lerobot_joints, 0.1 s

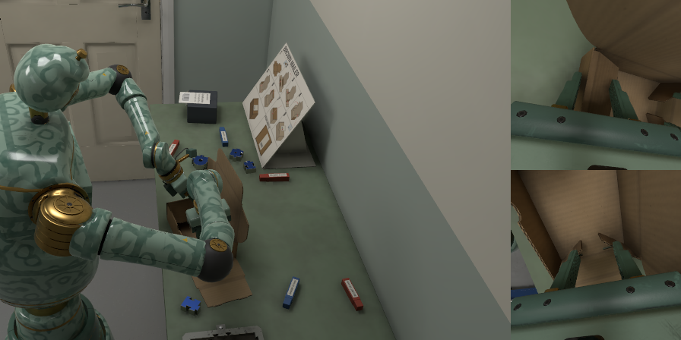R joints 79 28 -91 105 97 -102 22, 450 -84 70, 13 0 -99, 99 -3 13, 51. L joints 85 36 -110 118 50 -71 126, 472 87 59, 54 -23 -81, -2 -96 27, 43. Torso joints 334. Base. Camera 4 -1158 1245, 36 70 -62, 91 -41 8
{"right_j1.pos": 79.5, "right_j2.pos": 27.5, "right_j3.pos": -90.6, "right_j4.pos": 105.1, "right_j5.pos": 97.1, "right_j6.pos": -101.5, "right_j7.pos": 21.9, "right_grip.pos": 46, "left_j1.pos": 85.1, "left_j2.pos": 36.3, "left_j3.pos": -110.0, "left_j4.pos": 118.5, "left_j5.pos": 50.1, "left_j6.pos": -70.6, "left_j7.pos": 126.4, "left_grip.pos": 39, "t1.pos": 334.0, "forward.pos": 0.0, "left.pos": 0.0, "turn_left.pos": 0.0}

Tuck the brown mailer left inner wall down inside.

{"right_j1.pos": 77.8, "right_j2.pos": 27.6, "right_j3.pos": -90.8, "right_j4.pos": 104.3, "right_j5.pos": 94.5, "right_j6.pos": -100.1, "right_j7.pos": 20.9, "right_grip.pos": 47, "left_j1.pos": 85.3, "left_j2.pos": 28.9, "left_j3.pos": -112.8, "left_j4.pos": 115.4, "left_j5.pos": 54.1, "left_j6.pos": -84.6, "left_j7.pos": 130.4, "left_grip.pos": 35, "t1.pos": 334.3, "forward.pos": 0.1, "left.pos": 0.0, "turn_left.pos": 0.0}
